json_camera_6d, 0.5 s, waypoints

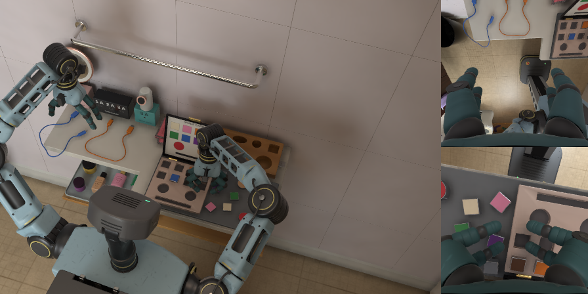R -50 143 1727, -9 80 60, -99 -12 1, 32, tips 19 -25 110, 19 24 110, -19 24 110, -19 -24 110. L -420 -94 1522, -5 58 81, 94 29 -15, 112, tips 19 66 131, 19 -66 131, -19 -66 131, -19 66 131. Base. Camera 1525, 6 -58 -81
{"right": {"position": [-0.050, 0.143, 1.727], "rotation": [-0.081, 0.590, -0.803, -0.993, -0.120, 0.012], "gripper": 0.032, "thumb": [0.019, -0.025, 0.110], "index": [0.019, 0.024, 0.110], "middle": [-0.019, 0.024, 0.110], "ring": [-0.019, -0.024, 0.110]}, "left": {"position": [-0.420, -0.094, 1.522], "rotation": [0.324, -0.757, 0.567, 0.945, 0.293, -0.148], "gripper": 0.112, "thumb": [0.019, 0.066, 0.131], "index": [0.019, -0.066, 0.131], "middle": [-0.019, -0.066, 0.131], "ring": [-0.019, 0.066, 0.131]}, "base": [0.000, 0.000, 0.000]}

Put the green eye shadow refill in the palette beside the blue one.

{"right": {"position": [0.047, 0.174, 1.719], "rotation": [0.078, 0.550, -0.832, -0.996, 0.016, -0.083], "gripper": 0.035, "thumb": [0.019, -0.026, 0.110], "index": [0.019, 0.025, 0.110], "middle": [-0.019, 0.026, 0.109], "ring": [-0.019, -0.026, 0.109]}, "left": {"position": [-0.420, -0.094, 1.522], "rotation": [0.324, -0.757, 0.567, 0.944, 0.294, -0.147], "gripper": 0.112, "thumb": [0.019, 0.066, 0.131], "index": [0.019, -0.066, 0.131], "middle": [-0.019, -0.066, 0.131], "ring": [-0.019, 0.066, 0.131]}, "base": [0.000, 0.000, 0.000]}
